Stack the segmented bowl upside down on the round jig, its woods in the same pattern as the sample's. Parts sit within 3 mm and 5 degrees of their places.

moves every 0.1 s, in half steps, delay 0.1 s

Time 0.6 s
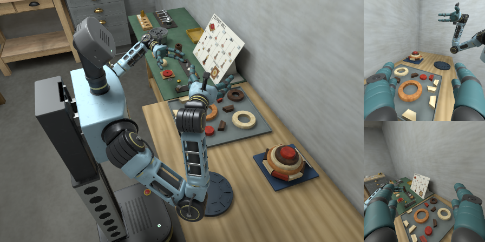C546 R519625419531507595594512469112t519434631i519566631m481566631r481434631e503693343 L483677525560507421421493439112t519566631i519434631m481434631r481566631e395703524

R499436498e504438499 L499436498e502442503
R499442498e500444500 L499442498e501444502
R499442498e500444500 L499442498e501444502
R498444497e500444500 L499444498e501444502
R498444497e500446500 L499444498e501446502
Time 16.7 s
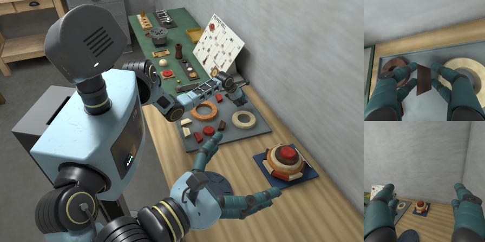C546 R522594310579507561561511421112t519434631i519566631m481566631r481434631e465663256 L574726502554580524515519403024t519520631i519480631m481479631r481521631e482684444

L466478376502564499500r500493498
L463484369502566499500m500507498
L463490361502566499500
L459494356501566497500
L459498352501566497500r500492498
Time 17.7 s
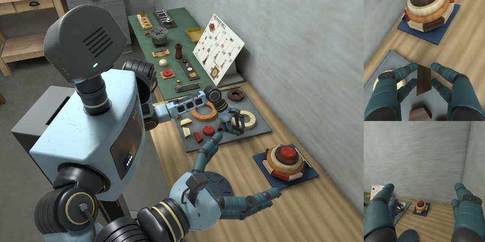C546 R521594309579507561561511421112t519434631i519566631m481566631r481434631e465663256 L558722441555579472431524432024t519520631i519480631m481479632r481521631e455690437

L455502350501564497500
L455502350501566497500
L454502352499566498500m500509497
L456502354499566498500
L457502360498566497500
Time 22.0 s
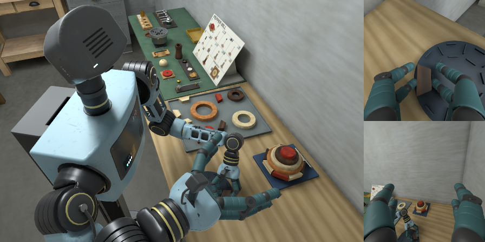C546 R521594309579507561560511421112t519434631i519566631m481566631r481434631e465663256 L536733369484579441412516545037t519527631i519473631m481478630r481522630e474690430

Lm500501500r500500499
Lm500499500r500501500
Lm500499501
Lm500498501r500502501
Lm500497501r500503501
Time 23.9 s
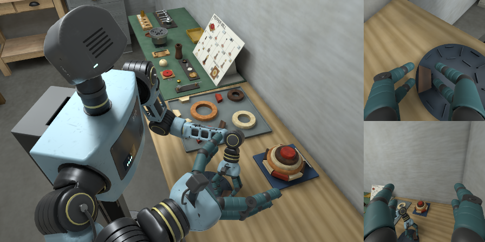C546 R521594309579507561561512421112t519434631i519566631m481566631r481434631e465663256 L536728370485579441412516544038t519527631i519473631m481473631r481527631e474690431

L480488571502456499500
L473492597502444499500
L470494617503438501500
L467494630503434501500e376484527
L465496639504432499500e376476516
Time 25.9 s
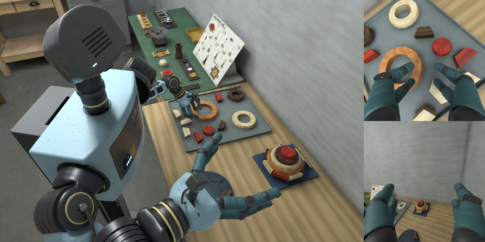C546 R521594309579507561561511421112t519434631i519566631m481566631r481434631e465663256 L511725483554584497469517406038t519527631i519473631m481473631r481527631e422678436

L465508646502430503500
L467510638502430503500
L472508617501438502500
L475508596501446502500
L482506567501458502500
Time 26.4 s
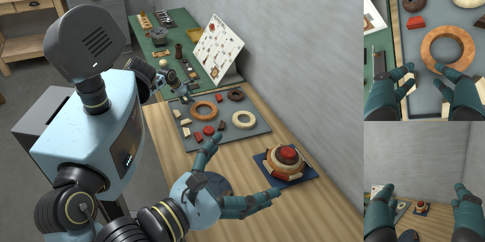C546 R521594309579507561561511421112t519434631i519566631m481566631r481434631e465663256 L504727512548585522514517402038t519527631i519473631m481473631r481527631e428681440

L487506545501470502500
L492504524501482502500
hold
hold
hold
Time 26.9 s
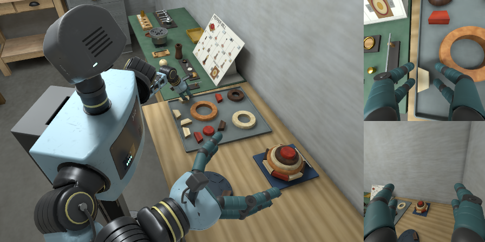C546 R521594309579507561560511421112t519434631i519566631m481566631r481434631e465663256 L502727520543585530530518406038t519527631i519473631m481473631r481527631e433682442

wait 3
L499500498
hold
hold
L499518506
L498534511498498501500
L498544511
L498542508
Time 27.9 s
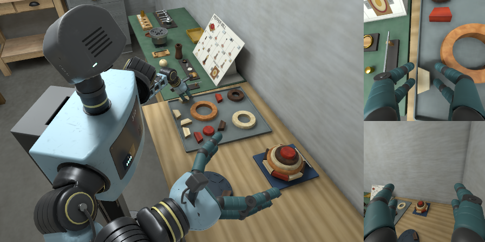C546 R521594309579507561561511421112t519434631i519566631m481566631r481434631e465663256 L502732521542585530531518406038t519527631i519473631m481473631r481527631e434683443

L499532503
L498522501t500495500i500504500m500505500r500495500
L497512499
Lt500495500i500504500m500505500r500495500
L498502501t500499500i500501500m500501500r500499500
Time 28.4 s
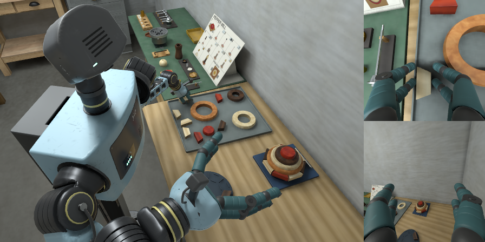C546 R521594309579507561560511421112t519434631i519566631m481566631r481434631e465663256 L502737522542586530531518407031t519523631i519476631m481477631r481523631e435683443

Lt500493498i500511497m500512496r500488496
Lt500485494i500523491m500525490r500476490
Lt500479491i500531485m500534483r500468484
L499494498t500505502i500493503m500502500r500501501
L499484498i500484507m500502500
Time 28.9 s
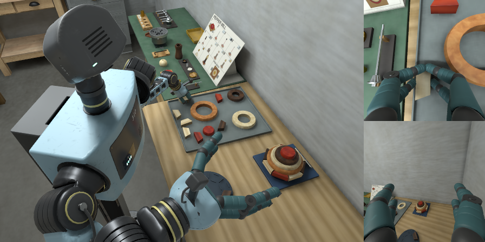C546 R521594310579507561561511421112t519434631i519566631m481566631r481434631e465663256 L502737522542586530531518407000t519508626i519497624m481478631r481519630e435683443

L499472498m500503500r500502501
L497462499
L497462499m500504500r500499500
L497470499r500498500
L500480500r500497500
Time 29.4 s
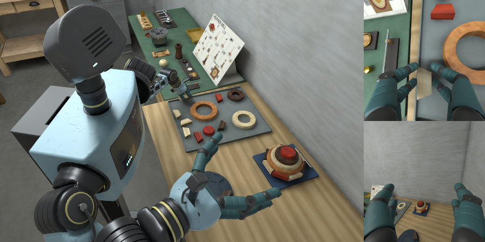C546 R521594309579507561560511421112t519434631i519566631m481566631r481434631e465663256 L502731522542586530531518407023t519520631i519480631m481479631r481523632e434683443

hold
Lm500503499r500496499
Lr500495499
Lm500504499
L497500499r500495498
L499496491500504500500r500495498
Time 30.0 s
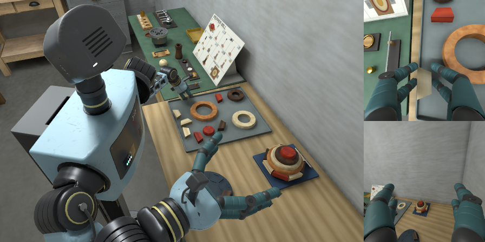C546 R521594309579507561560511421112t519434631i519566631m481566631r481434631e465663256 L502729522542586530531518407023t519520631i519480631m481479632r481522632e434683443

L505490475502512499500r500494498
L513482451502522499500
L519474425502532499500
L527472396503540501500m500505498r500494498
L533472372503546501500
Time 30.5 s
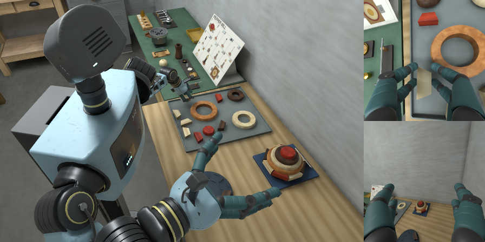C546 R521594310579507561560511421112t519434631i519566631m481566631r481434631e465663256 L505726511547585524516519403024t519520631i519480631m481479632r481522631e430682439

L538478355503550501500r500493498
L540486348502550499500
L541492345502548499500
L540496344502548499500m500506498
L542498342502546499500r500493498
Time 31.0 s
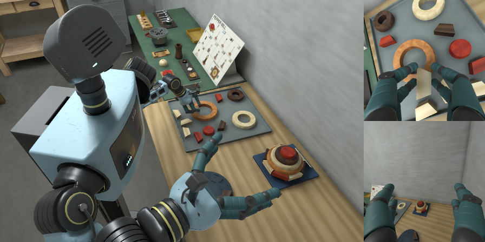C546 R521594309579507561560511421112t519434631i519566631m481566631r481434631e465663256 L513723481552585510483522404024t519520631i519480631m481479631r481521631e423681429

L542498342501546497500
L542500342501546497500r500492498
L540500344501544497500m500507498
L540500344501544497500m500507499
L540500344501544497500
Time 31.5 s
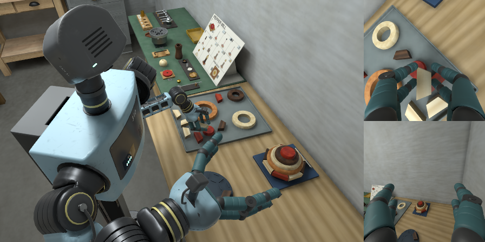C546 R521594309579507561560512421112t519434631i519566631m481566631r481434631e465663256 L521723451554584497457524413024t519520631i519480631m481479631r481521631e422680423

L540502344499546498500
L542502342501546497500m500508498r500492498
L540504344501548497500
L540504344501548497500
L540506344501550497500
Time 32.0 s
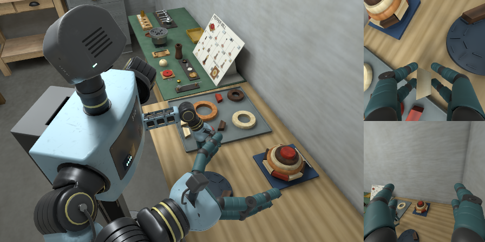C546 R521594309579507561560512421112t519434631i519566631m481566631r481434631e465663256 L531724416551584480430526433024t519520631i519480631m481479631r481521631e427683419

L540506344501554497500m500509498r500491498
L537508353501554497500
L530508369501552497500
L524506395501544497500m500509497
L517506424499534498500
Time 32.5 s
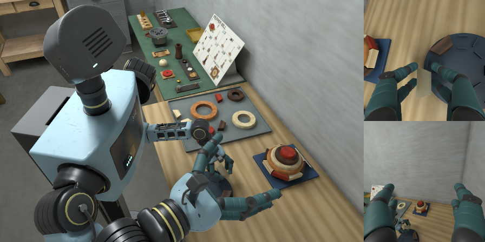C546 R522594309579507561560512421112t519434631i519566631m481566631r481434631e465663256 L538725387542583464412528462024t519520631i519480631m481479632r481521631e439689418

L509504453499522498500
Lm500509497
Lr500490497
hold
L498500501
hold
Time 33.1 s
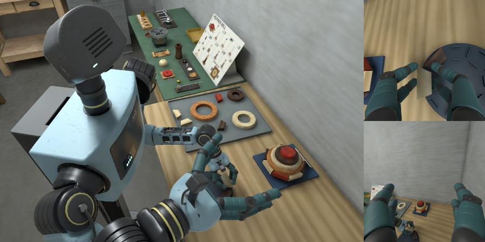C546 R521594309579507561560512421112t519434631i519566631m481566631r481434631e465663256 L539726380539583460409529470024t519520631i519480631m481479631r481521632e443690418

Lr500489497
Lm500510497
hold
L498498504
hold
Lr500489496
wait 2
Lr500488496
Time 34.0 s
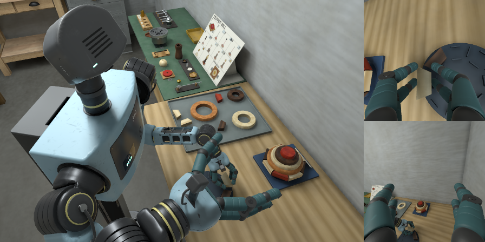C546 R521594309579507561560512421112t519434631i519566631m481566631r481434631e465663256 L539726381539583460409529470024t519520631i519480631m481479631r481521631e443690418

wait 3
Lm500511497
L498506501
L496520498
L495530496498498501500
L495532496
L497526499
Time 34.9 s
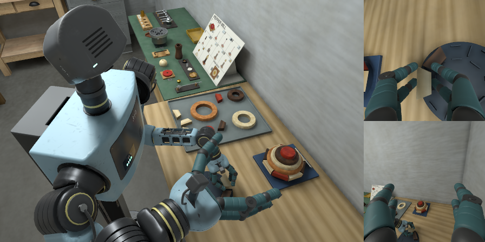C546 R521594309579507561560512421112t519434631i519566631m481566631r481434631e465663256 L539729380539583460409528470024t519520631i519480631m481479631r481521631e443690418

L497520502
L497512502r500487496
L491508501499500503500
L493504500496500512500m500512496
L498508501492500524500
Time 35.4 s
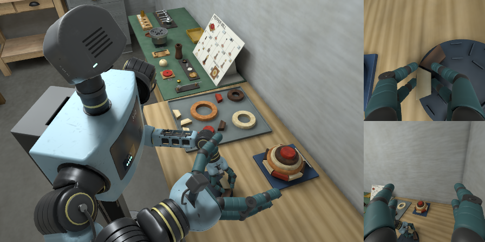C546 R521594309579507561560512421112t519434631i519566631m481566631r481434631e465663256 L538733380538583459409526469024t519520631i519480631m481478632r481519631e442690418

L505508504490500528500
L507506503
Lt500508500i500493500m500506496r500496497
Lt500508500m500505497r500498498
Lt500507500m500504497r500498498
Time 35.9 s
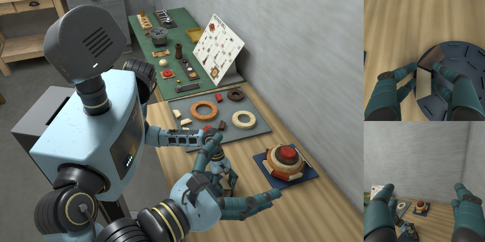C546 R522594309579507561560512421112t519434631i519566631m481566631r481434631e465663256 L539734380527585456406513468034t519526631i519476631m481478630r481521630e448691418

L499498503500500500500t500502500m500503498r500499499
Lt500499500m500502499r500500499
Lm500501500
Lm500500501r500501500
L498500501m500499500r500501500
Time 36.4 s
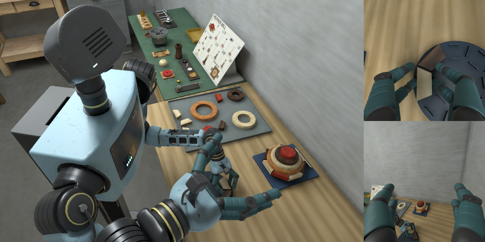C546 R521594309579507561560512421112t519434631i519566631m481566631r481434631e465663256 L539734380527586456406513468038t519527631i519473631m481478630r481523630e449691418

Lm500498501r500502501
Lm500497501r500503501
Lm500496501r500503501
hold
hold
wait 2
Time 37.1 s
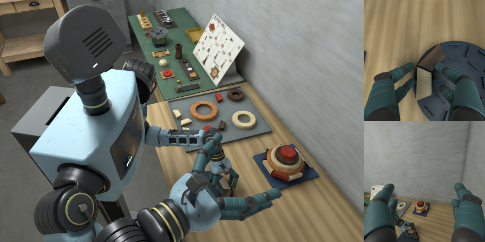C546 R521594309579507561560512421112t519434631i519566631m481566631r481434631e465663256 L539734380527586456406513468038t519527631i519473631m481474631r481526631e449691418

L498490501
L498480501
L498466501
L499460506500498500500
L503464522500488500500
L506476544499476503500
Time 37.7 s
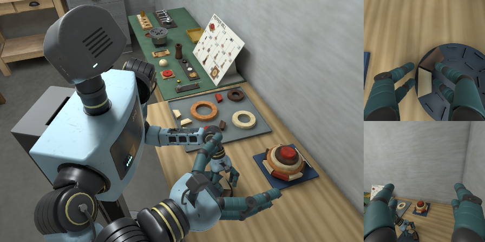C546 R521594309579507561560512421112t519434631i519566631m481566631r481434631e465663256 L539730380527586456406513468038t519527631i519473631m481474631r481526631e449691417

L508484577501460504500
L509488604501448504500
L507490625502440506500
L503492638501438504500
L493496644499438506500
